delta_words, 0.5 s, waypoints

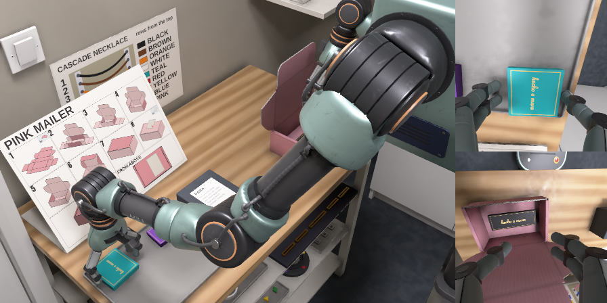R 233 717 1068, -23 97 0, -64 -15 -75, 57, tips 0 -37 146, 12 37 147, -12 37 147. L -264 899 660, 0 100 0, -61 0 -79, 86, tips 0 52 146, 12 -51 146, -12 -51 147. Base. Camera 927, -1 65 76, 100 1 0

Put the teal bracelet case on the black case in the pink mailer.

R right 0 close 1t500500500i500499500m500499500 L right 5 down 3 away 6t500500500i500500500m500500500
